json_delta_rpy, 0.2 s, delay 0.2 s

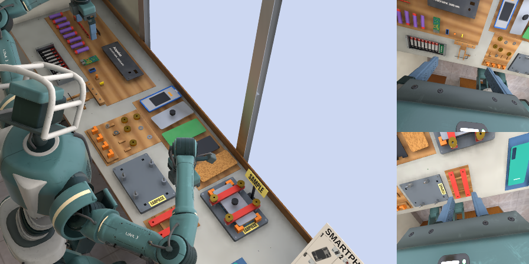R 353 -259 201, 0 0 -100, -1 -100 0, 40. L 382 461 320, 0 0 -100, 0 -100 0, 110. Base. Camera -154 -991 1545, 39 51 -77, 84 -55 5

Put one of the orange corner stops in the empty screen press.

{"right": {"position": {"x": 0.1, "y": -11.7, "z": -4.3}}}
